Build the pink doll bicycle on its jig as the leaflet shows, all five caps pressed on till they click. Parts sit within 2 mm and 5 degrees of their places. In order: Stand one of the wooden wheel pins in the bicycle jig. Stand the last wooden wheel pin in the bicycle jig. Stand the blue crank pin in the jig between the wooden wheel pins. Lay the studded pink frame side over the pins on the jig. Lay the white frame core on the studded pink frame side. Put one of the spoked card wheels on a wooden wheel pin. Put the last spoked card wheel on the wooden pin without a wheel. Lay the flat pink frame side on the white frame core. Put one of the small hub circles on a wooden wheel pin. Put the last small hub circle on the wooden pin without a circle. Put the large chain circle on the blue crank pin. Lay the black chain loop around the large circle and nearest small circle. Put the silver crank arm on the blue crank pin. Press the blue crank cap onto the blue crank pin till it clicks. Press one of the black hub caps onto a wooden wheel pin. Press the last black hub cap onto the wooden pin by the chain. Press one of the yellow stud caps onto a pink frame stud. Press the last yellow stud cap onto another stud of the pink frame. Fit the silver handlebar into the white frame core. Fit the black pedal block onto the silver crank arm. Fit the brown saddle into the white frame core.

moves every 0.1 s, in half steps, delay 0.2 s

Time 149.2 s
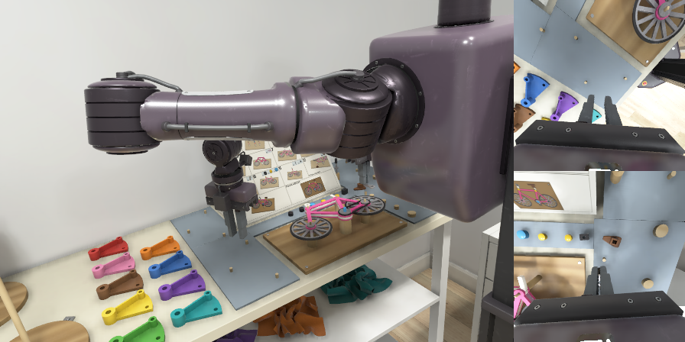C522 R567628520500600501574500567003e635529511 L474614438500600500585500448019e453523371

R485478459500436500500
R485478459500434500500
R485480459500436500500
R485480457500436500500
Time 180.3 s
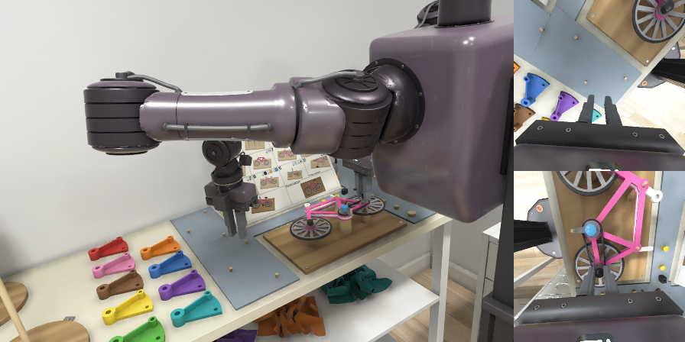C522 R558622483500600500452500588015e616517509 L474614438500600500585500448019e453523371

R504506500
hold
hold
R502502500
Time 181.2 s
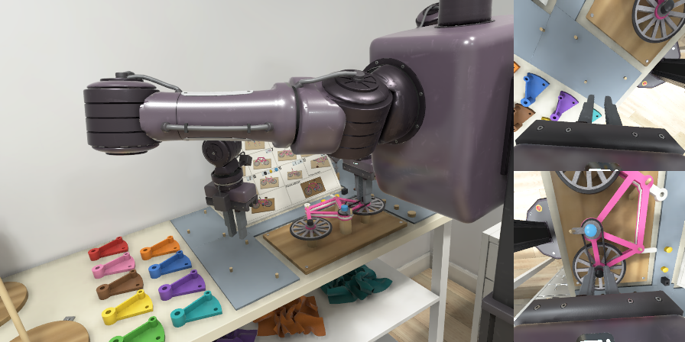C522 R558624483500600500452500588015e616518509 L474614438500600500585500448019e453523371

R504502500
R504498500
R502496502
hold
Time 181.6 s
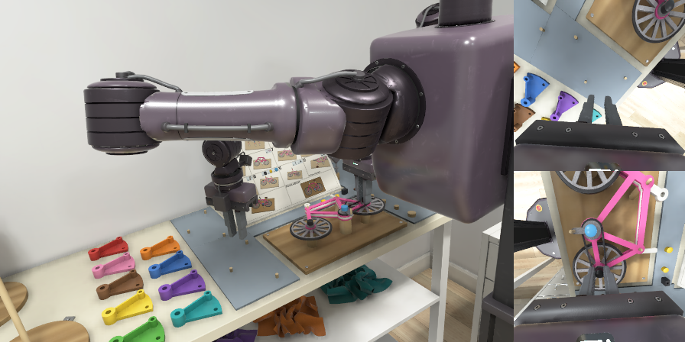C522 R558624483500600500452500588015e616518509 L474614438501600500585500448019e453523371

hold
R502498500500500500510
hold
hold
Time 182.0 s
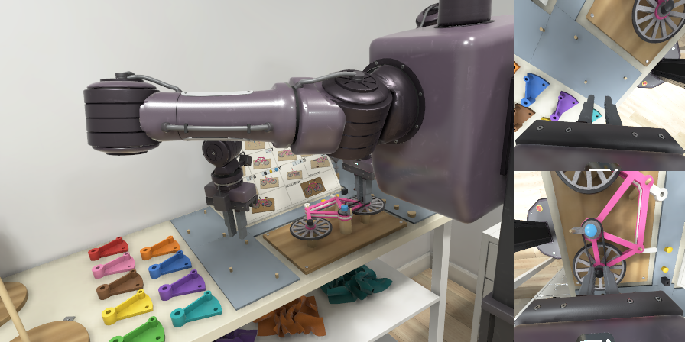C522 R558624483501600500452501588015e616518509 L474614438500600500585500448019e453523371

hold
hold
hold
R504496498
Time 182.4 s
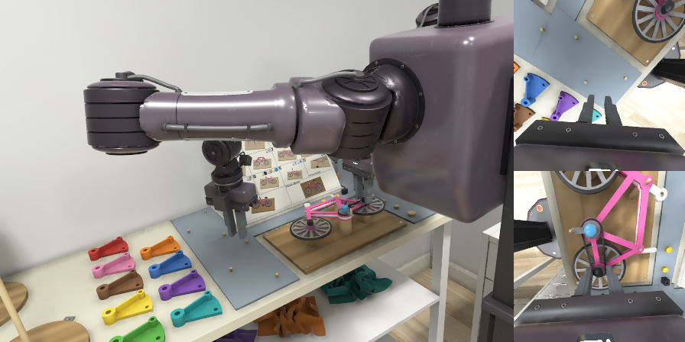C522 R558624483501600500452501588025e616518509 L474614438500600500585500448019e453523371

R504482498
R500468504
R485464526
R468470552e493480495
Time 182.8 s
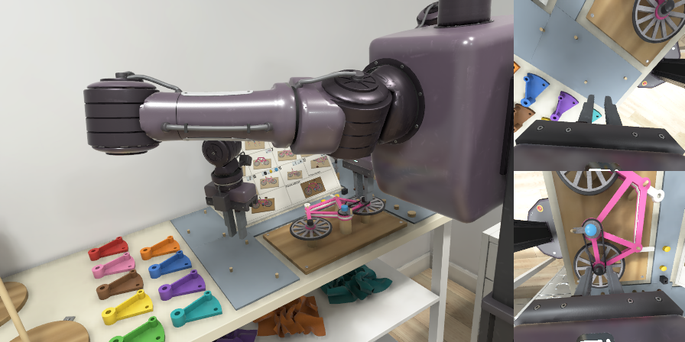C522 R558620483501600500452500588025e617516509 L474614438500600500585500448019e453523371

R456482574e479486494
R450492586e469498495
R446498589e461506496
R446502589e451508494
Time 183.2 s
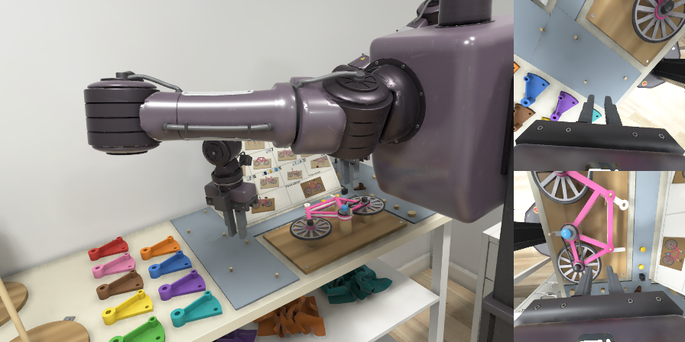C522 R548616498501600499452501588025e614514508 L474614438500600500585500448019e453523371

R449516584502500502500e445516492
R456536575
R471562550
R489582523
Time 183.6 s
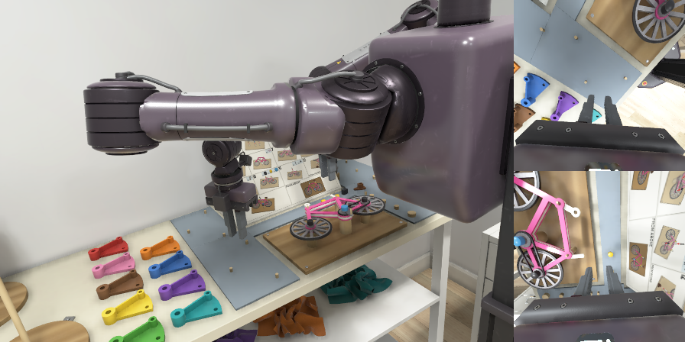C522 R536620517501600500452501588025e603517507 L474614438500600500585500448019e453523371

R501574508
R504554500
R504528496
hold
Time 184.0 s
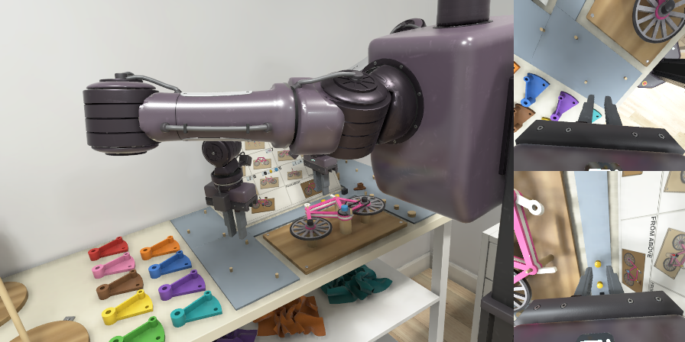C522 R534635520500600500452500588025e598527507 L474614438500600500585500448019e453523371

hold
hold
R502508498
R502518496
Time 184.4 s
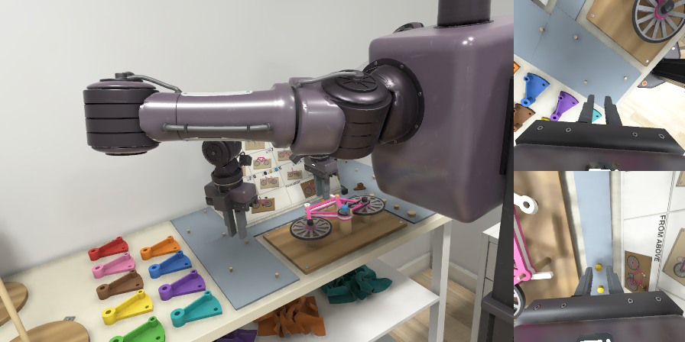C522 R534637520500600500452500588025e598528507 L474614438500600500585500448019e453523371

R502522496
R502518498
R504510500
hold
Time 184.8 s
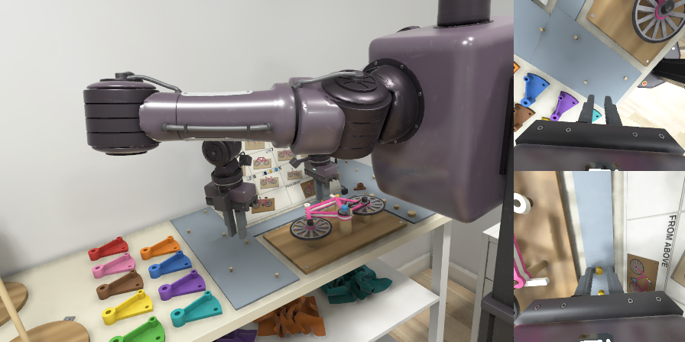C522 R534641520500600500452500588025e596531506 L474614438500600500585500448019e453523371

hold
R504498500500500500475
hold
hold
R502498498
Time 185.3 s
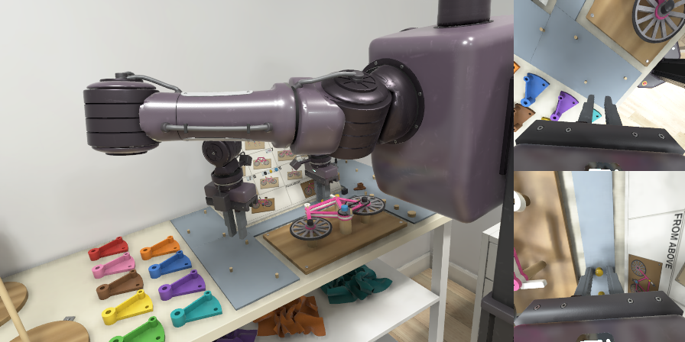C522 R534641520500600500452500588025e597531506 L474614438500600500585500448019e453523371

hold
hold
R502498500
R502490500
R502482500e496484498
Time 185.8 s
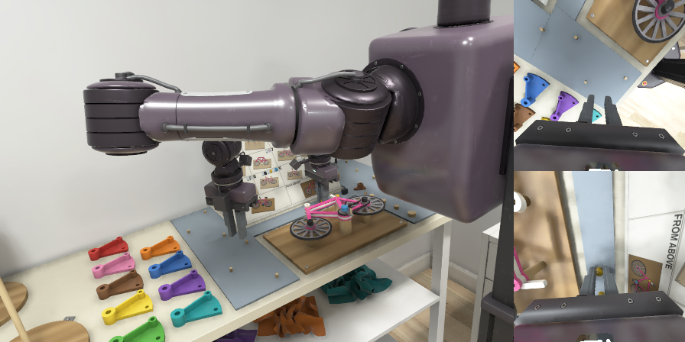C522 R534641520500600500452500588013e596531506 L474614438500600500585500448019e453523371

R504474500e496482496
R504474498
R504482498
hold
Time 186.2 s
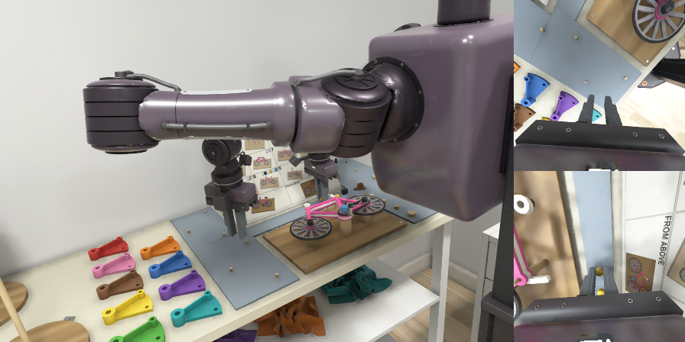C522 R534637520500600500452500588013e597527506 L474614438500600500585500448019e453523371

hold
hold
R499472494
R496444486
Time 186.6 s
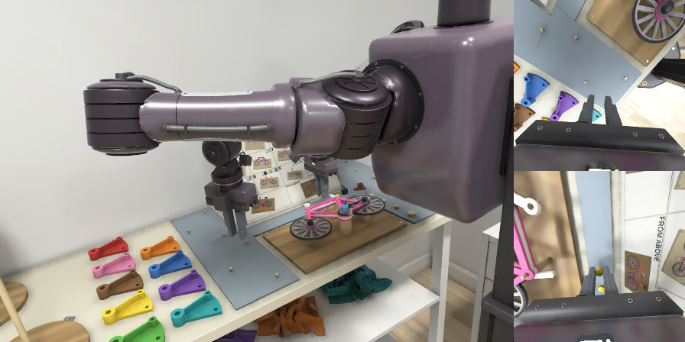C522 R534636520500600500452500588013e597527506 L474614438500600500585500448019e453523371

R488426465
R477424440
R467436421
R461456410e463478480
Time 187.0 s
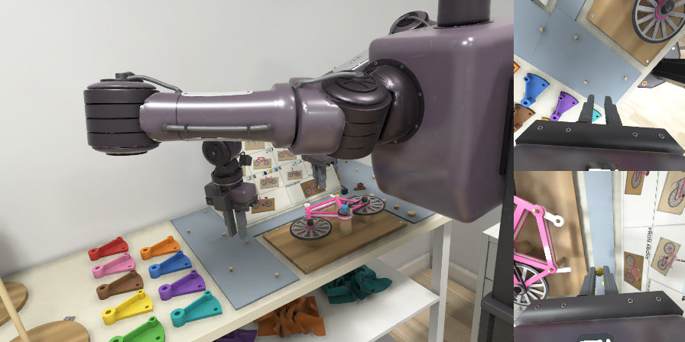C522 R531621512500600500452500588013e598519506 L474614438500600500585500448019e453523371

R461482404e453490477
R461500406
R471516423
R480522448
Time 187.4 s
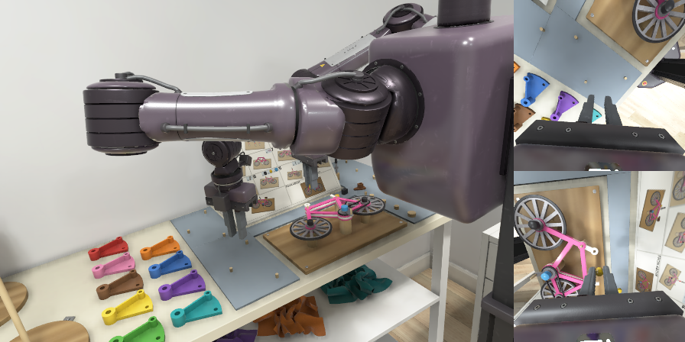C522 R522616492501600500452500588013e589517501 L474614438501600500585500448019e453523371

R491520473
R499512492
R504508500
R504504500
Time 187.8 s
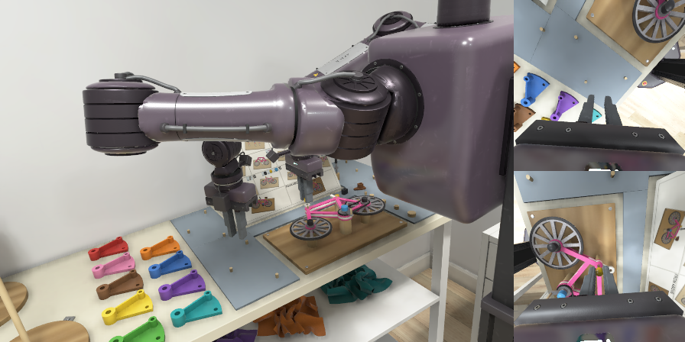C522 R519621485500600500452500588013e585520499 L474614438500600500585500448019e453523371

R502502500
hold
hold
hold
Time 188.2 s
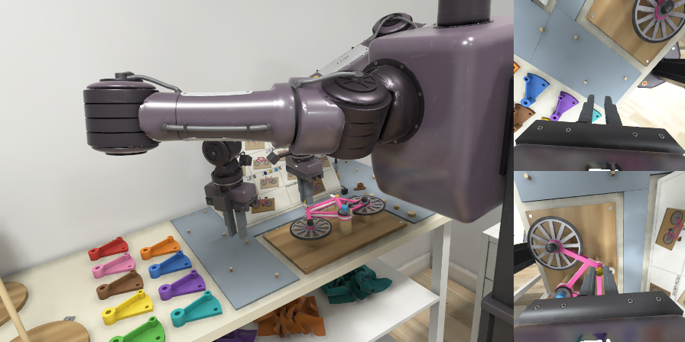C522 R519622485500600500452500588013e585520499 L474614438500600500585500448019e453523371

R504500498
hold
R504504496
R504508498
R504510498
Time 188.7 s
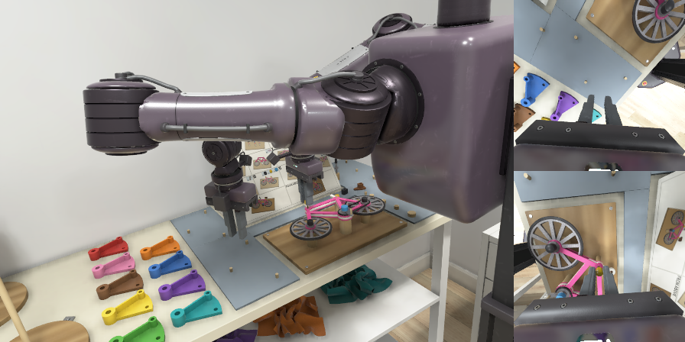C522 R519622484500600500452500588013e585521499 L474614438500600500585500448019e453523371

R504510500
R504510500
hold
hold
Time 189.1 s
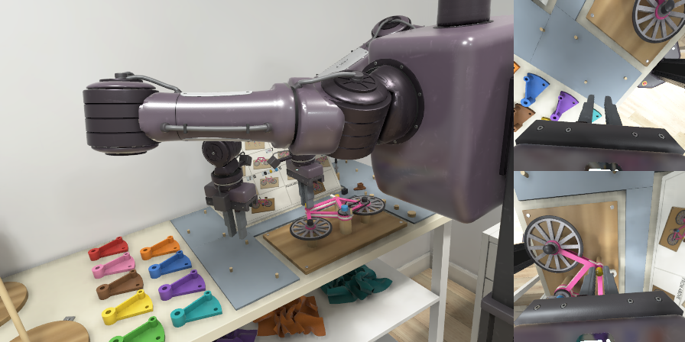C522 R519625484500600500452500588013e584522499 L474614438500600500585500448019e453523371

hold
R502502500
R502506500
R502508500
R502510500
R502510500
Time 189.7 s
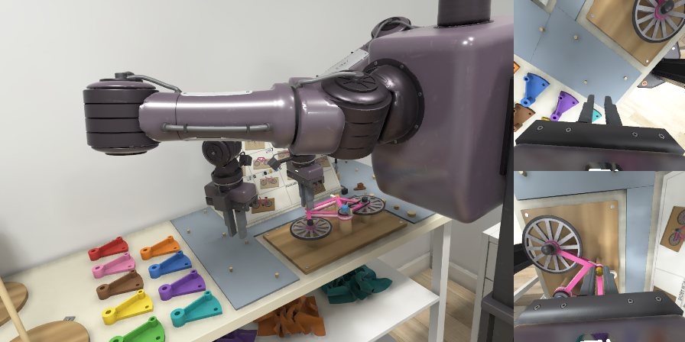C522 R519625484500600500452500588013e584523499 L474614438500600500585500448019e453523371

hold
R502504500
R504498500
hold
R502496500
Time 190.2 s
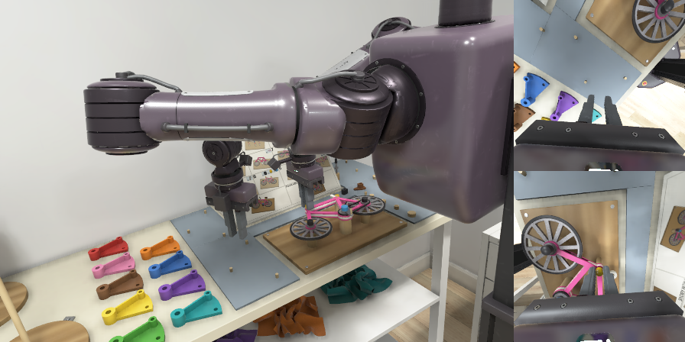C522 R519625484500600500452500588013e584523499 L474614438500600500585500448019e453523371

hold
hold
R504498498500500500510
hold
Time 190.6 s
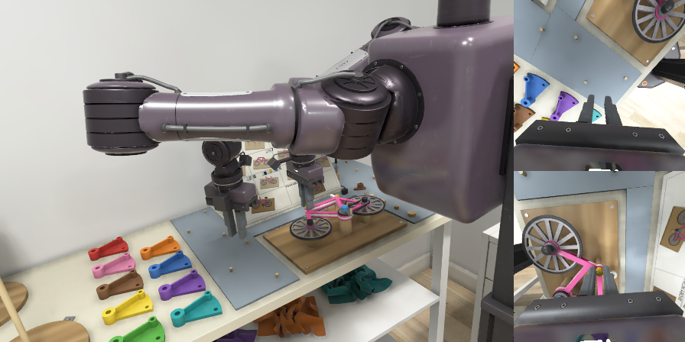C522 R519625484500600500452500588013e584523499 L474614438500600500585500448019e453523371

hold
hold
R502498500
R502486500
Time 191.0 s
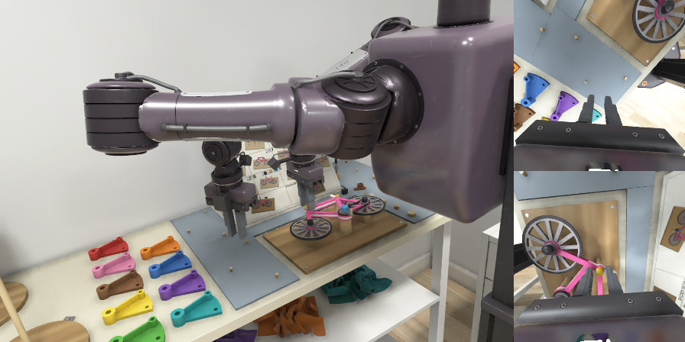C522 R519625484500600500452500588023e584523499 L474614438500600500585500448019e453523371

R504472502
R519468522
R536470548500500500503e538474516
R550476571e553478522
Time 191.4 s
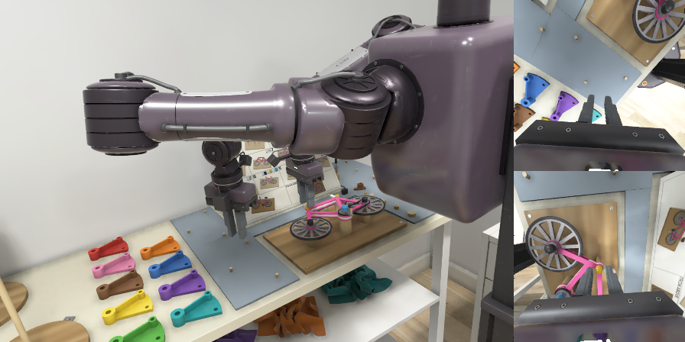C522 R519621485500600500452500588023e587520500 L474614438501600500585500448019e453523371

R558486582e555486522
R560500586e555494520
R558510586e550502518
R556524582e540512516
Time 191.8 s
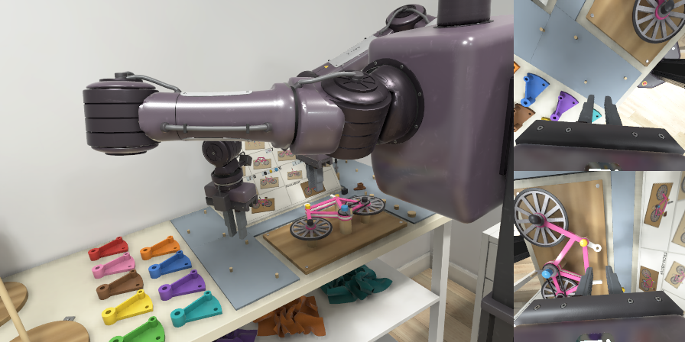C522 R530617501500600500452500588026e599516505 L474614438500600500585500448019e453523371

R555538578e536518514
R550552569e523528511
R541562558e513540511
R528560537e507550509
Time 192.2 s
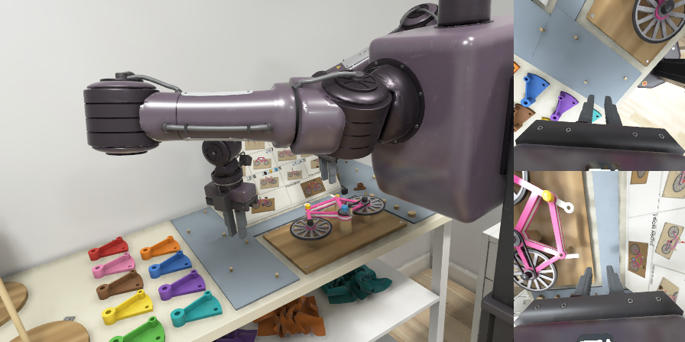C522 R542624519500600500452500588026e608520508 L474614438500600500585500448019e453523371

R516548516e501546506
R507530505e492526501
hold
hold
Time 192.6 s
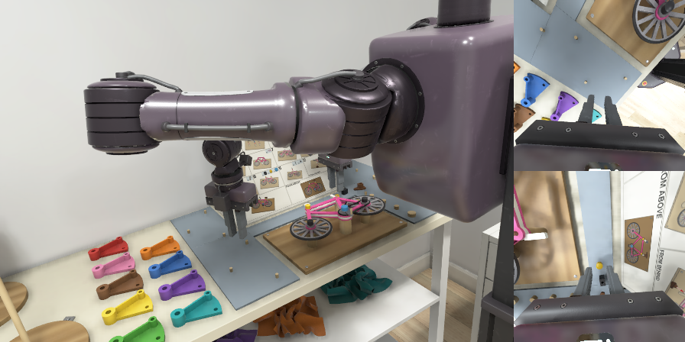C522 R547636527501600500452501588026e609528510 L474614438500600500585500448019e453523371

hold
R500508498
R500518496
R502522496
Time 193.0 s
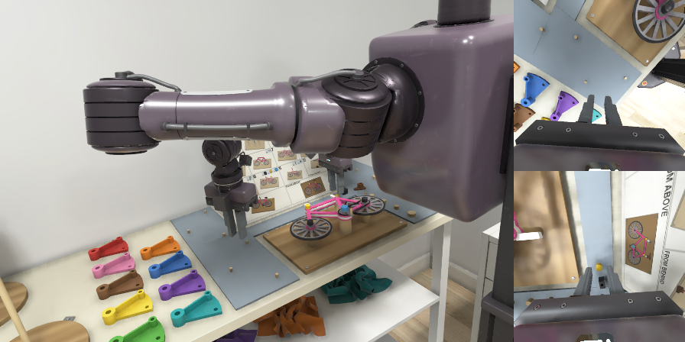C522 R547637527501600500452500588026e608528510 L474614438500600500585500448019e453523371

R502518498
R502510498
hold
hold
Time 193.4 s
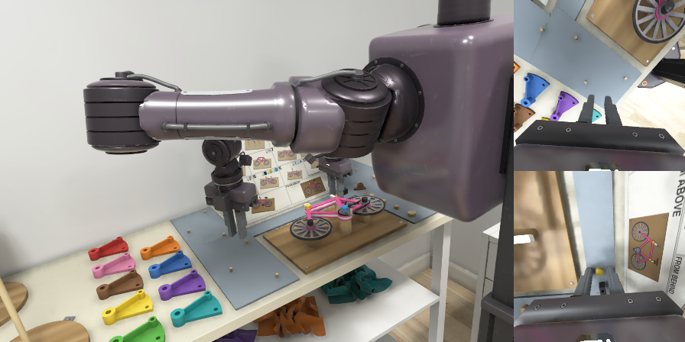C522 R546641526501600500452500588026e607531510 L474614438500600500585500448019e453523371

R502498498500500502474
hold
R504498500
hold
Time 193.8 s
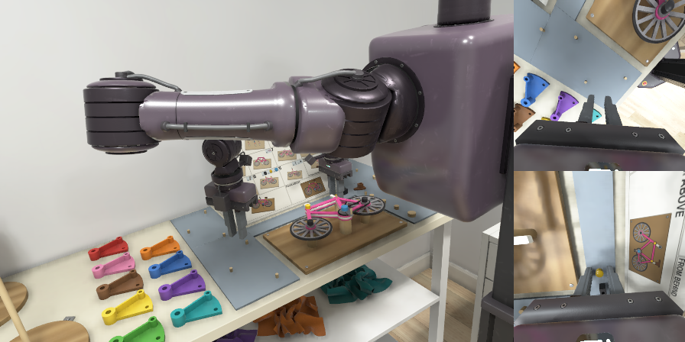C522 R546641526500600500452500588026e608531510 L474614438500600500585500448019e453523371

hold
hold
hold
hold
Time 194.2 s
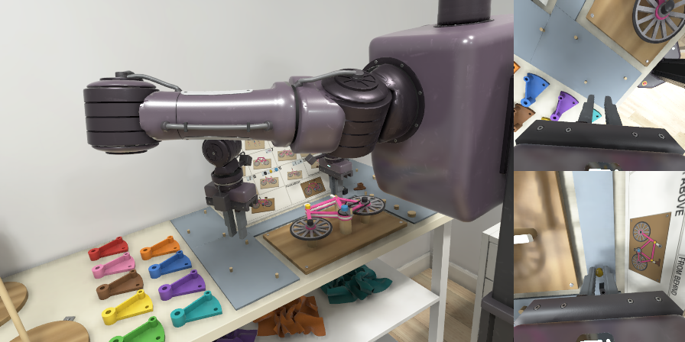C522 R546641526500600500452500588013e608531510 L474614438500600500585500448019e453523371

R502494500
R502486500
R502478498
R502472498
R502476498
hold
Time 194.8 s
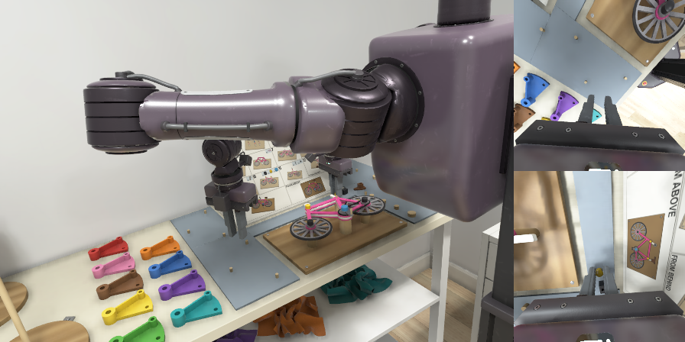C522 R546638526500600500452500588013e609529510 L474614438500600500585500448019e453523371

hold
R504500500
hold
R501486494
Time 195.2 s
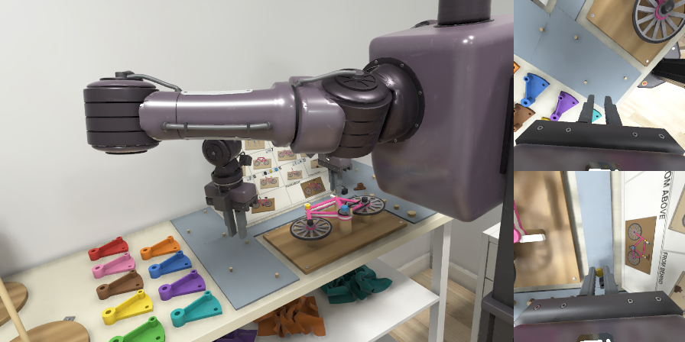C522 R546636526500600500452500588013e609528510 L474614438500600500585500448019e453523371

R498462482
R495446458
R490446429e502468496
R487456407
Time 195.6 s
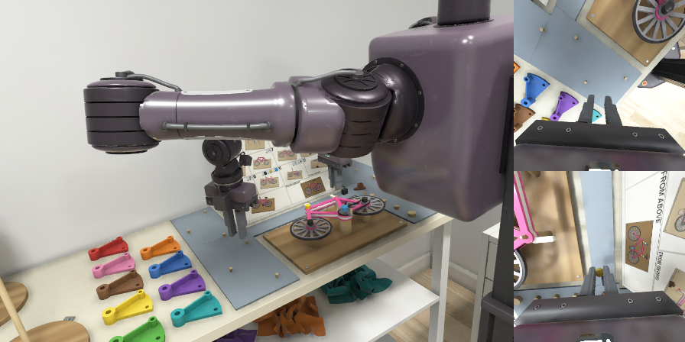C522 R545629522499600500452499588013e611524510 L474614438500600500585500448019e453523371

R484466399
R485474407
R490480427
R495490452
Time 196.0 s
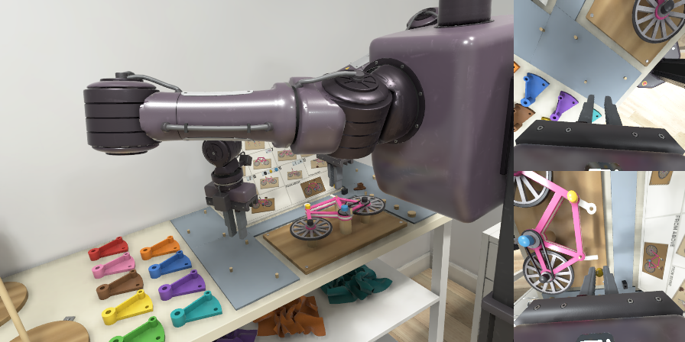C522 R542621501500600501452499588013e609520509 L474614438500600500585500448019e453523371

R499502478
R501508494
R502508500
hold
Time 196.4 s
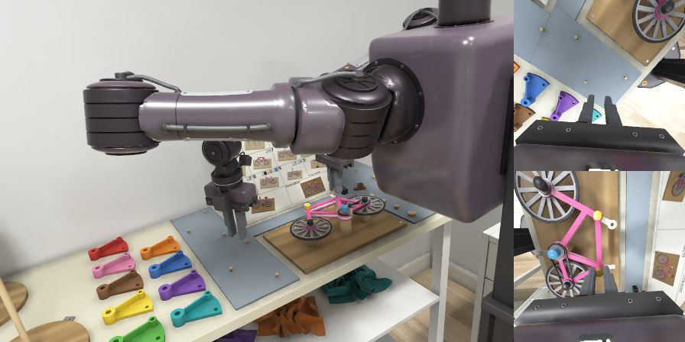C522 R541621495500600500452500588013e607520508 L474614438500600500585500448019e453523371

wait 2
R504500500
R504502502
R502506500
R502508500
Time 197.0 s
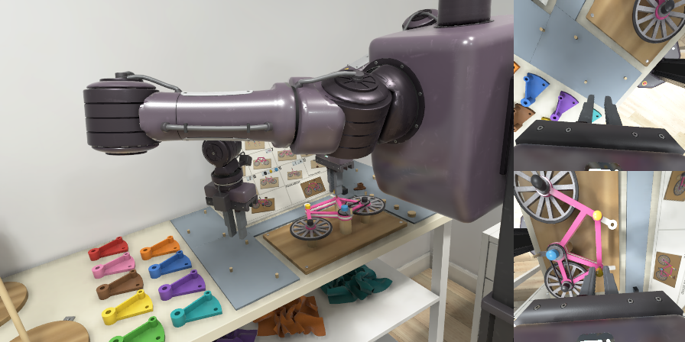C522 R541622495500600500452500588013e607521509 L474614438500600500585500448019e453523371

R502508500
R502510500
R504510500
R504506498
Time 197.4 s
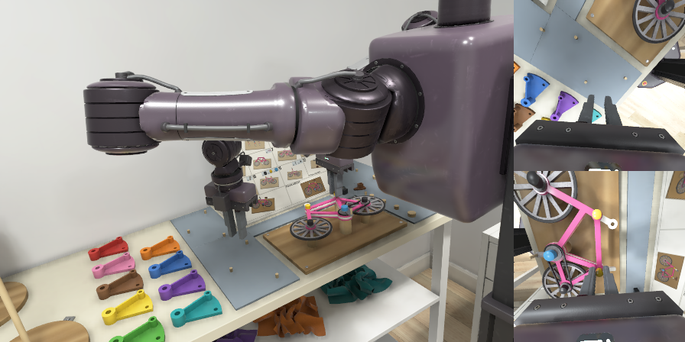C522 R541623495500600500452500588013e606522509 L474614438500600500585500448019e453523371

hold
hold
R502502500e492496497
R502506500
